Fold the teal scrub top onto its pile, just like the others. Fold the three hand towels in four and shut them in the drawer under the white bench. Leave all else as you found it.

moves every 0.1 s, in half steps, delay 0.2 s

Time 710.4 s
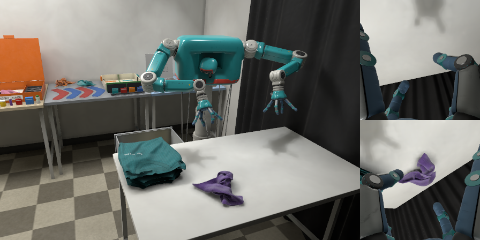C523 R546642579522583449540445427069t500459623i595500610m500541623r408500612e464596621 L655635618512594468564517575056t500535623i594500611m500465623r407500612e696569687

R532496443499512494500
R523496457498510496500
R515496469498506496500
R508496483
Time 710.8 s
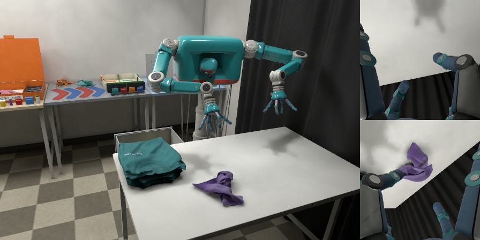C523 R553642566521582447531443424069t500459623i595500610m500541623r408500612e474595618 L655636618512594468564517575056t500535623i594500611m500465623r407500612e696569687

hold
hold
hold
hold
hold
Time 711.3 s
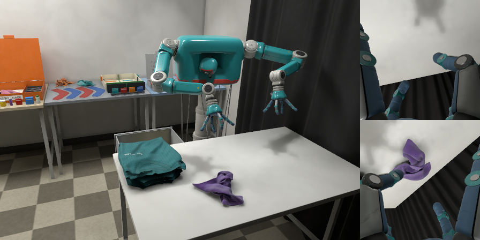C523 R554642564521582446529442424069t500459623i595500610m500541623r408500612e475595618 L655636618512594468564517575056t500535623i594500611m500465623r407500612e696569687

R497498503
hold
hold
R501496502
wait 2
R501504502e502518505 L499506503e499514503
R501518502e506542513 L499518503e500532504
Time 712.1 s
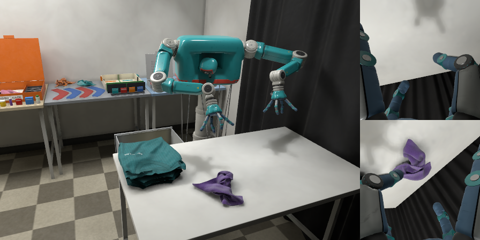C523 R554642564521582446529442424069t500459623i595500610m500541623r408500612e475595618 L655636618512594468564517575056t500535623i594500611m500465623r407500612e696569687

R499534503e507564516 L501532502e500548504
R498542501e508572518 L500542500e500556504
R498552501500502500500e511576519 L498554501e497564503
R500550500e510568518 L500550500e497560503
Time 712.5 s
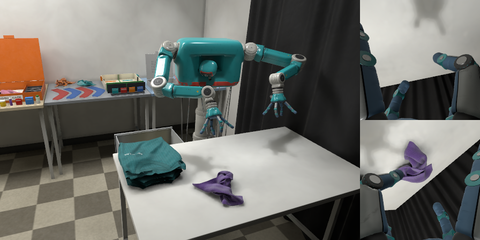C523 R553649564521582447529443424069t500459623i595500610m500541623r408500612e476607621 L655643618512594468564517575056t500535623i594500611m500465623r407500612e696578688

R501540502e507556510 L501540502e499548503
R501534502e506552508 L501534502e499544503
R501534502e506554508 L499536503e499546503
R501538502e507556510 L499540503e499550503
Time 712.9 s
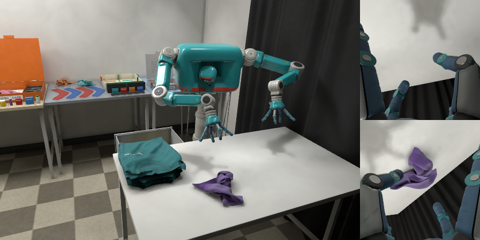C523 R554659564521582447529443423069t500459623i595500610m500541623r408500612e478620624 L655653618512594468564517575056t500535623i594500611m500465623r407500612e695589688

R499538503e504554509 L499538503e499548503
R499538503e507554510 L500538500e499548503
R500536500e507556512 L500538500e499548503
R500536500e509556511 L501536502e499548503
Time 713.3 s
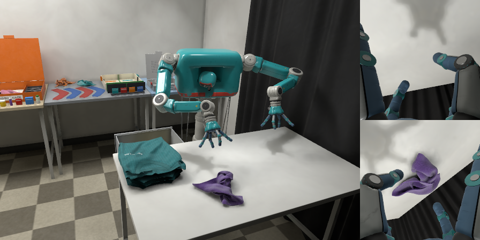C523 R554669564521582447529443423069t500459623i595500610m500541623r408500612e479632626 L655663618512594468564517575056t500535623i594500611m500465623r407500612e695600689

R501528502e508554509 L501526502e501542502
R501514502e511544510 L499514503e501532502
Re508522509
hold
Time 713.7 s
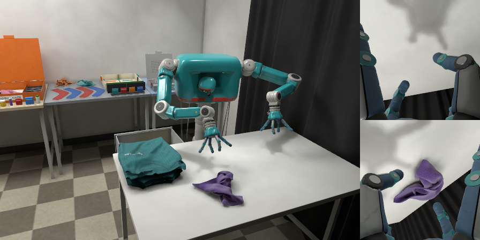C523 R554674564521582447529443423069t500459623i595500610m500541623r408500612e481643628 L655668618512594468564517575056t500535623i594500611m500465623r407500612e695609689

hold
hold
hold
E509493
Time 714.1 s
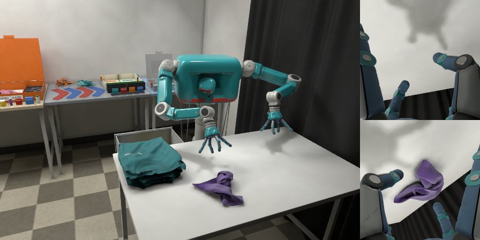C523 R554674564521582447529443423069t500459623i595500610m500541623r408500612e482643629 L655668618512594468564517575056t500535623i594500611m500465623r407500612e695609689

E533474
E565449
E593427
E604419
E594427
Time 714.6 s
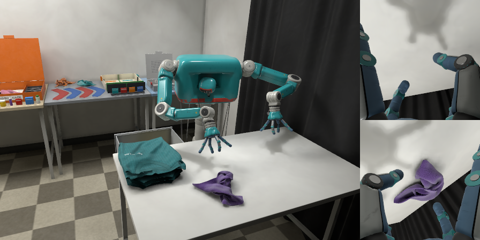C523 R554674564521582447529443423069t500459623i595500610m500541623r408500612e482643629 L655668618512594468564517575056t500535623i594500611m500465623r407500612e695609689

E564450
hold
hold
hold
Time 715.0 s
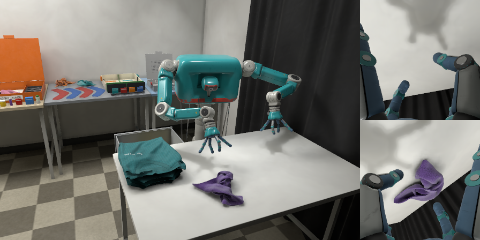C523 R554674564521582447529443423069t500459623i595500610m500541623r408500612e482643629 L655668618512594468564517575056t500535623i594500611m500465623r407500612e695609689

hold
hold
hold
R500500498
R503502492
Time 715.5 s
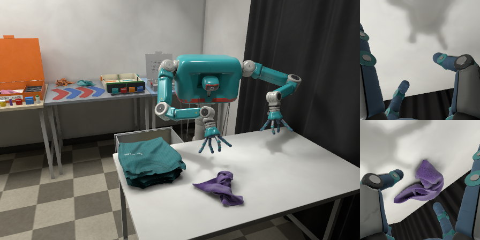C523 R554674564521582447529443423069t500459623i595500610m500541623r408500612e482643629 L655668618512594468564517575056t500535623i594500611m500465623r407500612e695609689

R506506487
R508508485
R509512481
R511514477
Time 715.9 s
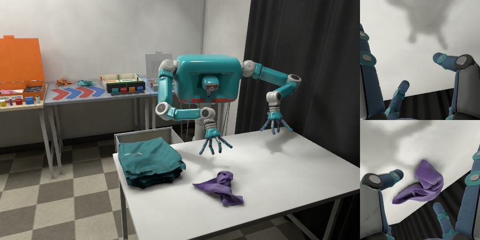C523 R555676561521582447529443423069t500459623i595500610m500541623r408500612e484643628 L655668618512594468564517575056t500535623i594500611m500465623r407500612e695609689

R511516477
R509518477
R509518477
R509516477
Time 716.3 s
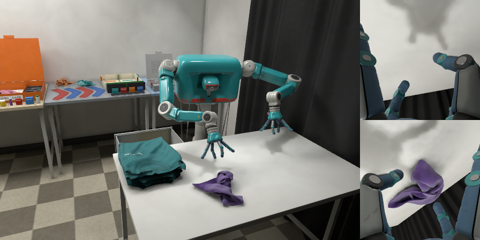C523 R557680556521582447529443423069t500459623i595500610m500541623r408500612e488641627 L655668618512594468564517575056t500535623i594500611m500465623r407500612e695609689

R509518479
R509520479
R509520479498498502500
R507520481
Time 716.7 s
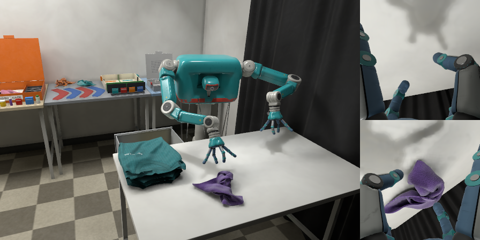C523 R559685550521582447529443423069t500459623i595500610m500541623r408500612e493639626 L655668618512594468564517575056t500535623i594500611m500465623r407500612e695609689

R507520481500500500500
R507520481
R506520485
R506518489
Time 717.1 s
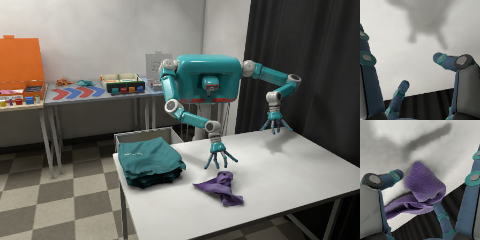C523 R561690546521582447529443424069t500459623i595500610m500541623r408500612e499636625 L655668618512594468564517575056t500535623i594500611m500465623r407500612e695609689

R503514492
R501508494i501500499m500499500
R501504496t500505499m500493499r496500497
R502502498t500503500m500497500r496500496
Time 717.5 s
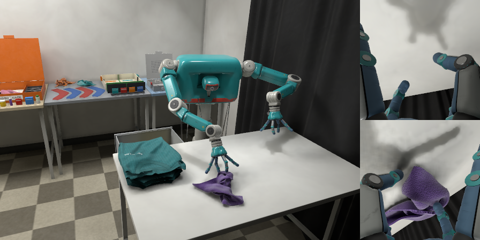C523 R562693544521582446529443424069t500459623i595500610m500541623r408500612e503635625 L655668618512594468564517575056t500535623i594500611m500465623r407500612e695609689

R502500500t500505499m500494499
R500500498t500512497i499500501m500483496r501500500
R500502498t500501500i502500498m500498500r499500499
R500502498t500508499i500500499m500489498r501500502
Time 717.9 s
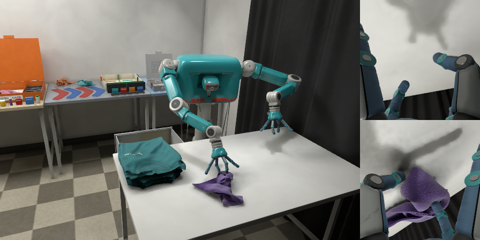C523 R562694543521582446529443424055t500465622i594500610m500534622r405500609e504634625 L655668618512594468564517575056t500535623i594500611m500465623r407500612e695609689

R500500498t500515496i498500501m500480493r502500502
R502500498t500524491i496500503m500469485r505500504
R502502498t500521491i496500503m500472486r505500504
Rt500512496i497500502m500485494r505500504
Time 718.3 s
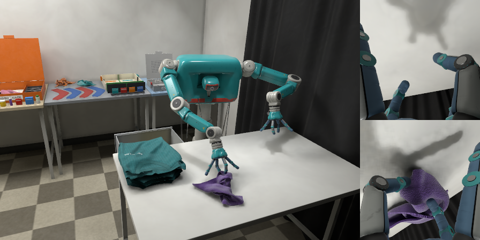C523 R562695543521582446529443424011t500485617i589500615m500509614r408500612e506633625 L655668618512594468564517575056t500535623i594500611m500465623r407500612e695609689

R500500498t500503501i498500502m500497501r505500504
R500502498t500502501m500499502r506500504
R500502498t500502501m500500502r506500504
R500500498t500504500m500500503
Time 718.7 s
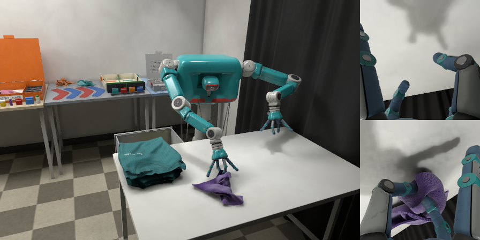C523 R563696542521582446529443424009t500485619i585500618m500507615r413500616e508632625 L655668618512594468564517575056t500535623i594500611m500465623r407500612e695609689

R500500498t500502500i503500498m500503503r499500500
R502502498t500500501i506500495m500506505r492500494
R500502498t500497503i509500493m500508505r491500493
R500502498t500499502i508500493m500505504r491500492
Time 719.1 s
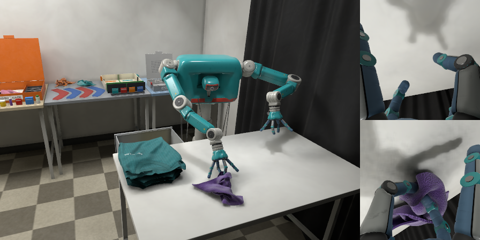C523 R563697541521582446529443424011t500486620i588500616m500510619r413500616e510630625 L655668618512594468564517575056t500535623i594500611m500465623r407500612e695609689

R500502498t500505499i507500494m500497499r493500494
Rt500513494i502500498m500485492r496500497
Rt500515492i498500502m500481488r501500501
Rt500510495i496500503m500485492r504500503
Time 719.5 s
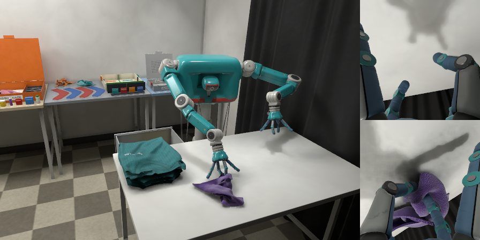C523 R563698541521582446529442424009t500489621i592500612m500512621r408500612e512629625 L655668618512594468564517575056t500535623i594500611m500465623r407500612e695609689

Rt500514491i496500503m500478485r505500503
Rt500516490i496500503m500475482r505500503
Rt500516489i496500503m500474481r505500503
Rt500516489r506500503
Ri498500501r506500503
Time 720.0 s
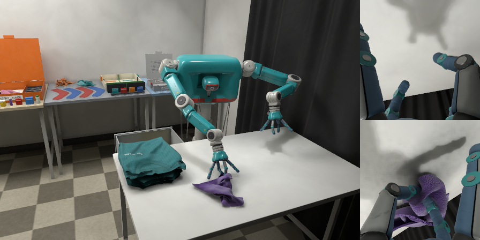C523 R563698541521582446529443424005t500492620i586500617m500510620r415500617e512629625 L655668618512594468564517575056t500535623i594500611m500465623r407500612e695609689

Rm500474480r506500503
Rr505500503
Rr504500502
Rr504500502
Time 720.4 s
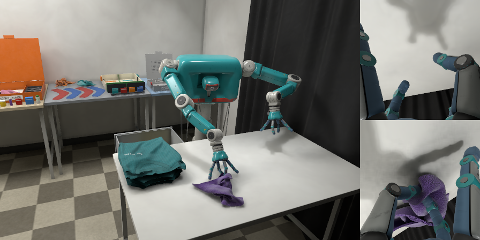C523 R563698541521582446529443424005t500492620i581500620m500510620r421500620e512629625 L655668618512594468564517575056t500535623i594500611m500465623r407500612e695609689

hold
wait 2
R500490502
R499478506
R499464510
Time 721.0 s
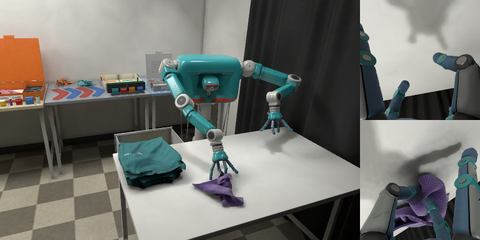C523 R563698541521582446529443424005t500492620i581500620m500510620r425500622e512629625 L655668618512594468564517575056t500535623i594500611m500465623r407500612e695609689

R498452514
R500442516
R501436518498498500500
R501432518
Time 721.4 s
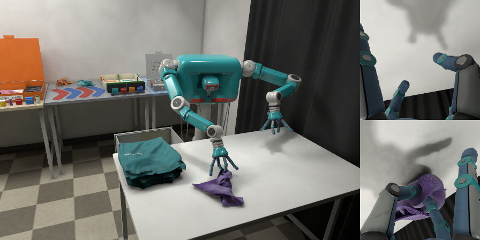C523 R563690543521582446529443424005t500492620i581500620m500510620r425500622e503633624 L655668618512594468564517575056t500535623i594500611m500465623r407500612e695609689

R501434520498498498500
R503434519498498498500e473496490
R505434519496498497500e477492489
R505432519
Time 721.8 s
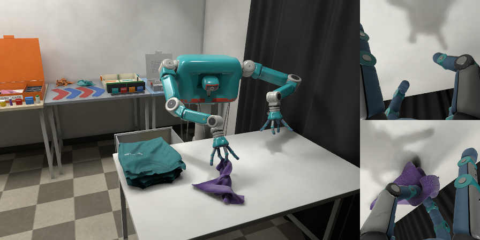C523 R563675547522581446530441425005t500492620i581500620m500510620r425500622e496634623 L655668618512594468564517575056t500535623i594500611m500465623r407500612e695609689

R505434521498498500500
R507434521498498498500
R507434521498498498500
R507434523496496497500
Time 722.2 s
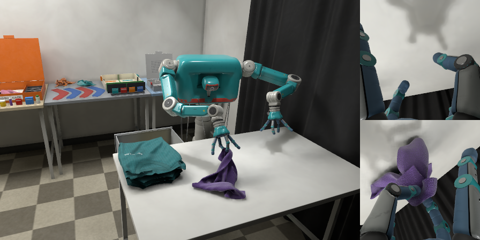C523 R564662551524580444530440426005t500492620i581500620m500510620r425500622e493632621 L655668618512594468564517575056t500535623i594500611m500465623r407500612e695609689

R506436525
R506438525496496497500
R508436527496494497500t500516489
R510438528496494499500
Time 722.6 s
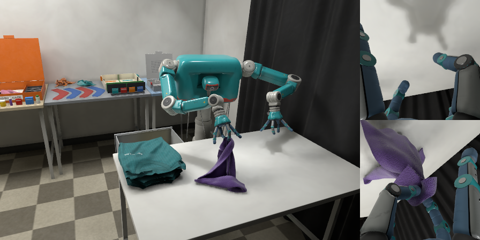C523 R566649555526578443531438428005t500492620i581500620m500510620r425500622e492630619 L655668618512594468564517575056t500535623i594500611m500465623r407500612e695609689

R510438528496494499500
R512438530496494497500
R509438532496494497500
R511440532496494497500
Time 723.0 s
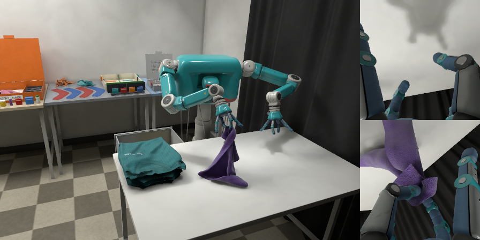C523 R568636561530576443533435432004t500492620i581500620m500510620r425500622e493626617 L655668618512594468564517575056t500535623i594500611m500465623r407500612e695609689

R513440532496494497500
R513440534498494498500
R513440536496494497500
R513444536496496497500e512474490
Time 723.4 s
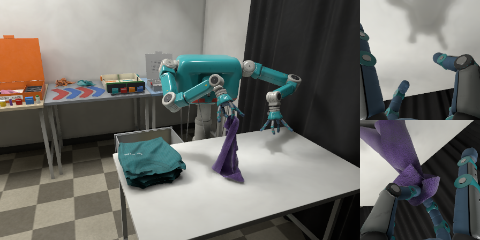C523 R571624568534574442535433435004t500492620i581500620m500510620r425500622e495622616 L655668618512594468564517575056t500535623i594500611m500465623r407500612e695609689

R515444537496494497500
R515444537496492497500
R515446539496492499500
R516448543496492499500
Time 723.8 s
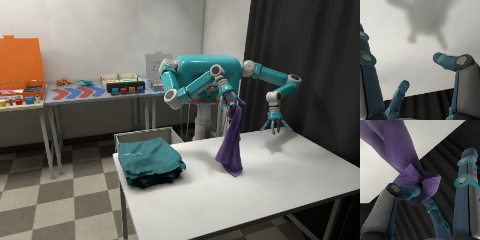C523 R574612575538572442536431438004t500492620i581500620m500510620r425500622e498617614 L655668618512594468564517575056t500535623i594500611m500465623r407500612e695609689

R518448543496492499500
R518450543496490499500
R518452545496490499500e513462492
R517454547496490497500e500448486
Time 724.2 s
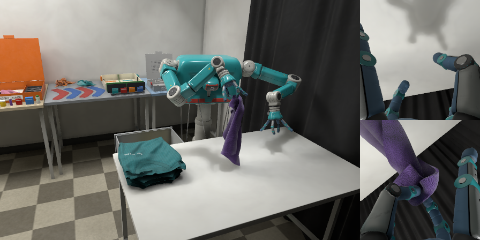C523 R578600585542570443540429443004t500493619i581500620m500510620r425500622e503611613 L655668618512594468564517575056t500535623i594500611m500465623r407500612e695609689

R517454547496492497500e498440486
R518460543496492499500e501446490
R516466539496492499500e501450492
R512474528e499460494
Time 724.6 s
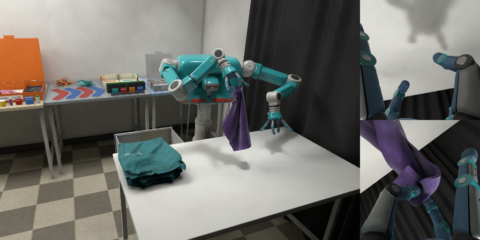C523 R582591594547568443543426448004t500493619i581500620m500510620r425500622e504600610 L655668618512594468564517575056t500535623i594500611m500465623r407500612e695609689

R507480519498496500500e497470495
R502488510 L500496500
hold
hold
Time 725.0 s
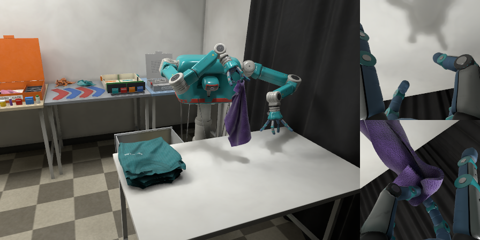C523 R584587598549567444544426450004t500493619i581500620m500510620r425500622e503593609 L655668618512594468564517575056t500535623i594500611m500465623r407500612e695609689

hold
R502496502
R500492502e502498500 L500492502e500498502
R500480502e504490503 L500482502e498490502
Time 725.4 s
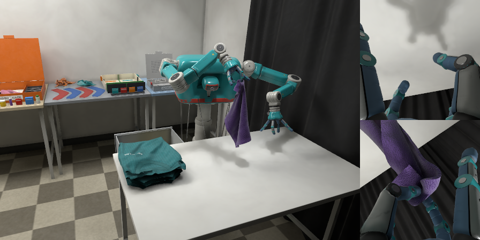C523 R584587599549567444544426450004t500493619i581500620m500510620r425500622e503593609 L655668618512594468564517575056t500535623i594500611m500465623r407500612e695609689

R500466502e506478503 L500468502e497478504
R499454504e506466503 L500454502e498466502
R499446504e506460503 L500444502e500460502
R500446502e506458503 L498446502e500458502
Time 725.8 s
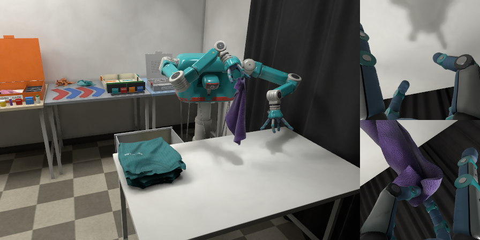C523 R584582599549567444544426450004t500493619i581500620m500510620r425500622e505588610 L655663618512594468564517575056t500535623i594500611m500465623r407500612e695604690

R500450502e504460503 L498452500e500460502
R500452502e502460502 L500452500e500460502
R498452502e502460502 L500450502e500458502
R498450502e502460502 L500452502e500458502
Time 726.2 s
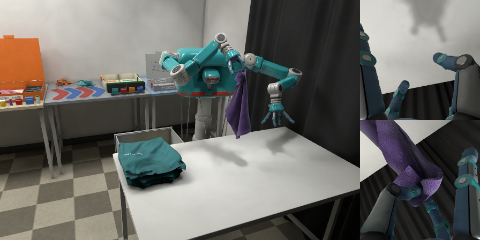C523 R584570599549567444544426450004t500493619i581500620m500510620r425500622e506579610 L655651618512594468564517575056t500535623i594500611m500465623r407500612e695595690

R500452502e504462503 L500454502e500460502
R502454502e504462503 L502456502e500462502
R502458502e504464503 L500456502e500464502
R500460502e502468502 L500460502e498466502
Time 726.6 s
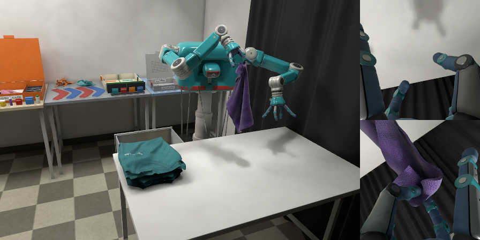C523 R584561599549567444544426450004t500493619i581500620m500510620r425500622e506571611 L655643618512594468564517575056t500535623i594500611m500465623r407500612e695587690

R498470502e500476502 L500470502e497472504
R500484502e500492502 L500484502
hold
hold
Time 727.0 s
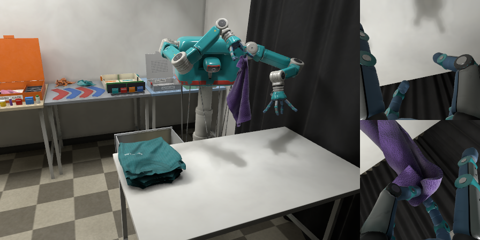C523 R584554599549567444544426450004t500493619i581500620m500510620r425500622e507565611 L655636618512594468564517575056t500535623i594500611m500465623r407500612e694581691

L500496500
hold
hold
hold
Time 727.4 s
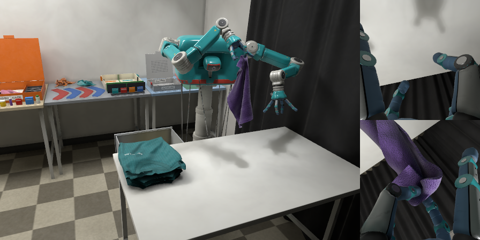C523 R585554598549567444544426450004t500493619i581500620m500510620r425500622e507566611 L655636618512594468564517575056t500535623i594500611m500465623r407500612e694581691

hold
hold
hold
hold
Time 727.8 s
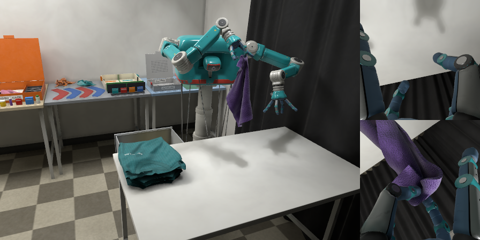C523 R585554598549567444544426450004t500493619i581500620m500510620r425500622e507566611 L655636618512594468564517575056t500535623i594500611m500465623r407500612e694581691

hold
hold
hold
hold
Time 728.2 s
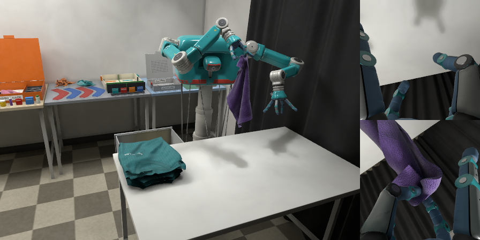C523 R585554599549567444544426450004t500493619i581500620m500510620r425500622e507566611 L655636618512594468564517575056t500535623i594500611m500465623r407500612e694581691

hold
hold
hold
hold
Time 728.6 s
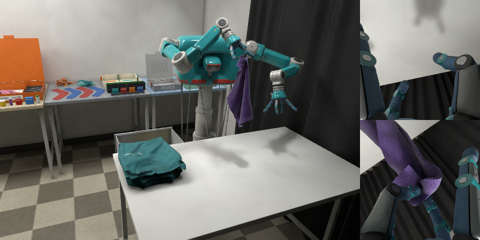C523 R585554599549567444544426450004t500493619i581500620m500510620r425500622e507566611 L655636618512594468564517575056t500535623i594500611m500465623r407500612e694581691

hold
hold
hold
hold
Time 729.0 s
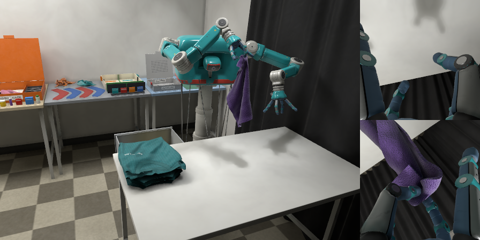C523 R585554598549567444544426450004t500493619i581500620m500510620r425500622e507565611 L655636618512594468564517575056t500535623i594500611m500465623r407500612e694581691

hold
hold
hold
hold
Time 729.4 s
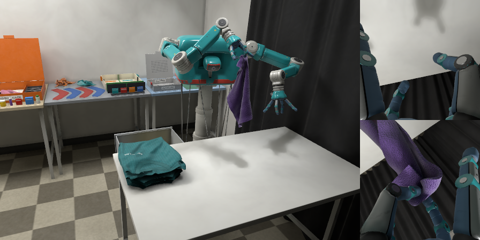C523 R585554598549567444544426450004t500493619i582500620m500510620r425500622e507565611 L655636618512594468564517575056t500535623i594500611m500465623r407500612e694581691

hold
hold
hold
hold
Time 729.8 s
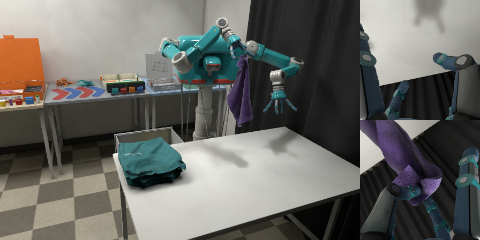C523 R585554598549567444544426450004t500493619i582500620m500510620r425500622e507565611 L655636618512594468564517575056t500535623i594500611m500465623r407500612e694581691

hold
hold
hold
hold
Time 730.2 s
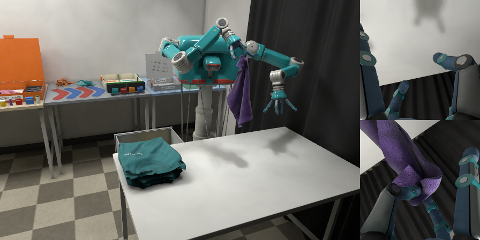C523 R585554598549567444544426450004t500493619i582500619m500510620r425500622e507565611 L655636618512594468564517575056t500535623i594500611m500465623r407500612e694581691

hold
L496498499499498504500
L495500495499496510500
L491502491497494518500
L488504486499492522500
L486504484498490528500
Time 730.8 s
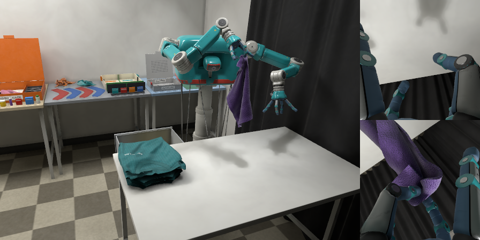C523 R585554598549567444544426450004t500493619i582500619m500510620r425500622e507565611 L653636616505594467559524577056t500535623i594500611m500465623r407500612e694581691

L485506482498490530500
L484506484495490532500
L484504484495488532500
L484504485497488532500
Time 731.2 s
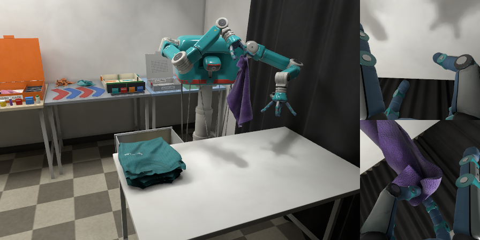C523 R585554598549567444544426450004t500493619i582500619m500510620r425500622e507565611 L650638612489593466548535580056t500535623i594500611m500465623r407500612e693584693

L484504485497488532500
L485504490497490532500
L485502490495490532500
L485502492495488532500
